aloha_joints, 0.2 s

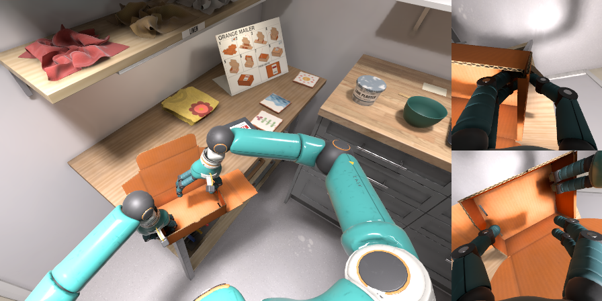R joints 71 55 -51 103 82 -79 -13, 497 -119 914, 11 32 -94, 29 90 34, 88, tips 0 -54 145, 12 52 147, -12 51 146. L joints 68 30 -54 96 60 -93 -18, 464 23 826, 8 -11 -99, -3 99 -11, 5, tips 0 11 144, 12 -10 146, -12 -11 146. Torso joints 466. Base. Camera 105 21 1582, 55 -35 -76, -52 -86 2
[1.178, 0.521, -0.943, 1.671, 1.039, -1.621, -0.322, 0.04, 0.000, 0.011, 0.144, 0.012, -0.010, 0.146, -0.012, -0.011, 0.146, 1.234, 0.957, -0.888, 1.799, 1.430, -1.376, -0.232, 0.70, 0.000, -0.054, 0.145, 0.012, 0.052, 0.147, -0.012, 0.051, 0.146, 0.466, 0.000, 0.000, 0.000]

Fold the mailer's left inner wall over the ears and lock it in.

[1.180, 0.526, -0.940, 1.680, 1.046, -1.626, -0.327, 0.04, 0.000, 0.010, 0.144, 0.012, -0.010, 0.145, -0.012, -0.011, 0.145, 1.142, 1.044, -0.825, 1.848, 1.484, -1.318, -0.184, 0.63, 0.000, -0.050, 0.145, 0.012, 0.047, 0.147, -0.012, 0.045, 0.146, 0.466, 0.000, 0.000, 0.000]
